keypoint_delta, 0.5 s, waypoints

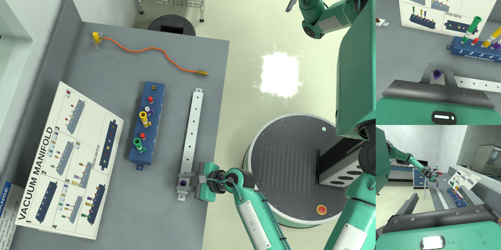R 262 883 760, -43 8 -90, -86 -33 39, 110. L -18 1125 240, -78 61 12, 15 0 99, 30. Base. Camera 1217, 0 93 36, 100 0 0

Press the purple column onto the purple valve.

R500500500 L500558501500501500500501500 B500500500
